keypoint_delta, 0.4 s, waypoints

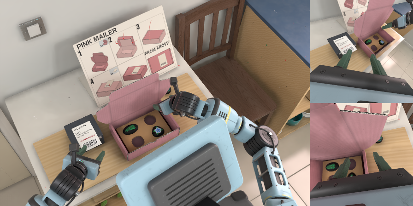R 69 1241 784, -35 78 52, 84 1 55, 70. L -182 1160 526, 24 58 78, 96 0 -29, 56. Base. Camera 1355, 2 85 53, 100 -3 0

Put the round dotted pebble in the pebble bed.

R587503560482492478462492503 L500500500
